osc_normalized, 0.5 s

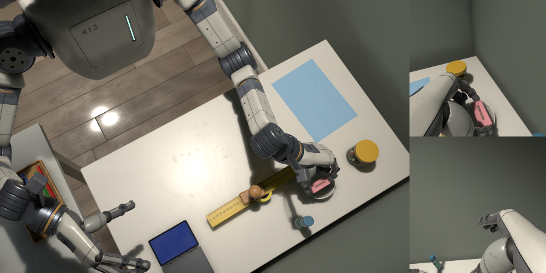R 497 -138 1072, 27 84 -47, 96 -20 20, 96, tips 15 -12 123, 21 106 124, 4 106 125, -13 107 122, -28 104 102. L 589 282 884, 56 -3 -83, -8 -100 -1, 29, tips 15 -16 124, 15 -76 125, 6 -44 65, -10 -41 58, -21 -41 52. Camera 572 -38 1805, -23 14 -96, 49 87 1

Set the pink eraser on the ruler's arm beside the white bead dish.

[0.000, 0.000, 0.000, 0.000, 0.000, 0.000, -1.00, 0.000, 0.000, 0.000, 0.000, 0.000, 0.000, 0.000, 0.000, 0.000, 0.000, 0.000, 0.000, 0.000, 0.000, 0.000, -0.341, -0.237, -0.086, -0.008, -0.001, 0.014, 0.70, 0.000, 0.000, 0.000, 0.000, 0.000, 0.000, 0.000, -0.006, -0.009, 0.001, -0.007, -0.007, -0.003, -0.008, -0.008]
